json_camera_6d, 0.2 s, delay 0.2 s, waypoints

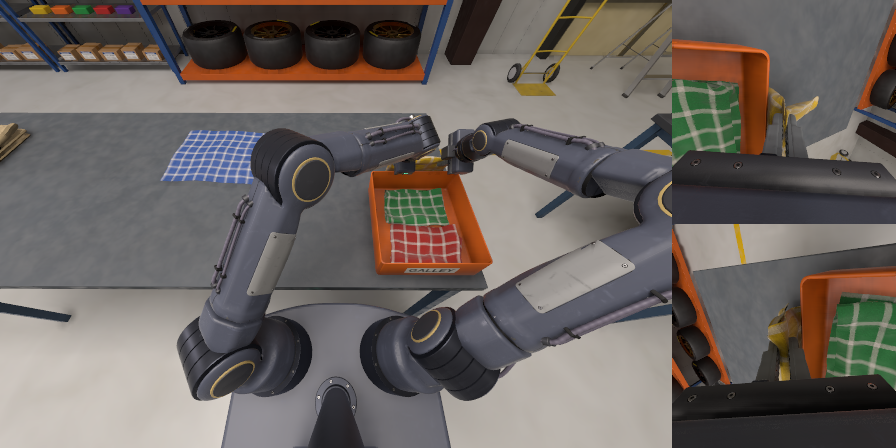R 333 -199 704, -5 -6 100, 0 100 6, 10. L 192 -198 704, 5 -6 100, -1 -100 -5, 4. Base. Head 0 58. Camera 1451, 0 -53 -85
{"right": {"position": [0.333, -0.199, 0.704], "rotation": [0.999, -0.002, 0.049, -0.001, 0.998, 0.060], "gripper": 0.010}, "left": {"position": [0.192, -0.198, 0.704], "rotation": [-0.998, 0.003, 0.055, -0.006, -0.998, -0.055], "gripper": 0.004}, "base": [0.000, 0.000, 0.000], "head": [-0.001, 1.012]}

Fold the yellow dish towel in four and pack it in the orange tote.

{"right": {"position": [0.334, -0.164, 0.695], "rotation": [0.999, -0.002, 0.049, -0.001, 0.998, 0.058], "gripper": 0.006}, "left": {"position": [0.191, -0.164, 0.696], "rotation": [-0.999, -0.007, 0.049, 0.004, -0.999, -0.052], "gripper": 0.000}, "base": [0.000, -0.001, 0.000], "head": [0.000, 1.011]}
